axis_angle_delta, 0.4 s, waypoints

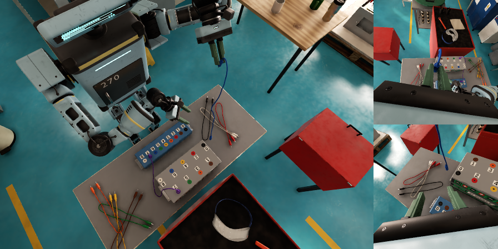R 416 152 239, 51 46 -73, 68 -73 2, 57. L 444 268 595, 67 -17 -72, -25 -97 0, 12. Base. Camera 734 -132 1149, -29 26 -92, 63 77 2

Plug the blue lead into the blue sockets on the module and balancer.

right position: 0.4 3.9 0.6; rotation: 0.61 -0.79 0.06 1.7; gripper: 6.0
left position: 0.0 -0.4 9.3; rotation: -0.08 -0.99 0.14 0.5; gripper: 0.0
base: -0.1 0.0 0.0
